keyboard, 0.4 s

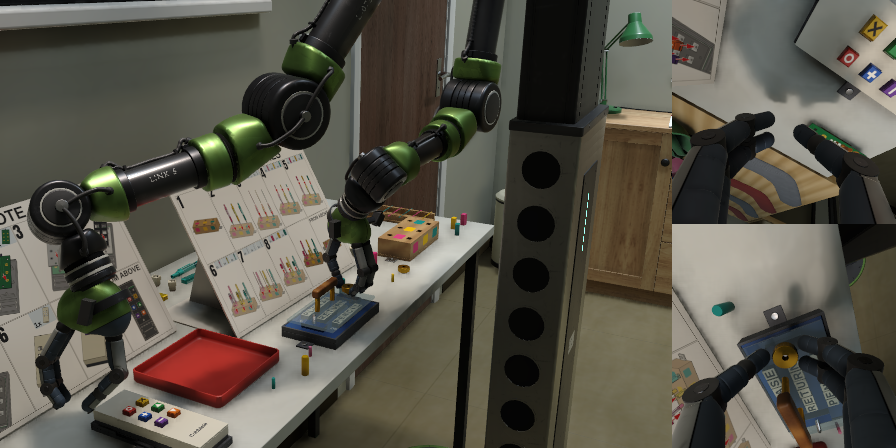R 29 549 1307, 1 100 -1, 72 -1 -70, 27, tips 0 -23 146, 12 22 147, -12 22 146. L -326 511 837, -22 94 -27, 98 21 -6, 18, tips 0 18 146, 12 -17 147, -12 -16 146. Base. Camera 604, 0 31 95, 100 -1 0

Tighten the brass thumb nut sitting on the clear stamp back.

R> d22 r2 s4 k1 l1 x1
